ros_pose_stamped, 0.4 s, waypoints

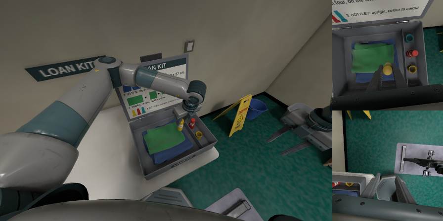R 382 -436 267, 0 0 -100, -89 -45 0, 50. L 506 -32 201, 16 12 -98, 56 -83 -1, 29. Base. Head 7 49. Camera 133 7 720, 65 8 -75, 12 -99 0
right_pose: {position: {x: 0.3824, y: -0.4360, z: 0.2670}, orientation: {x: 0.852, y: -0.524, z: -0.001, w: 0.000}}
right_gripper: {position: 0.0496}
left_pose: {position: {x: 0.5060, y: -0.0318, z: 0.2007}, orientation: {x: -0.951, y: -0.293, z: -0.096, w: 0.032}}
left_gripper: {position: 0.0288}
base: {forward: 0.0000, left: 0.0000, turn_left: 0.000}
head: {pan: 0.121, tilt: 0.851}

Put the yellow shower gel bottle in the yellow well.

right_pose: {position: {x: 0.3822, y: -0.4360, z: 0.2669}, orientation: {x: 0.852, y: -0.524, z: -0.001, w: 0.000}}
left_pose: {position: {x: 0.5220, y: -0.1500, z: 0.1917}, orientation: {x: -0.957, y: -0.271, z: -0.097, w: 0.026}}
left_gripper: {position: 0.0244}
head: {pan: 0.121, tilt: 0.850}
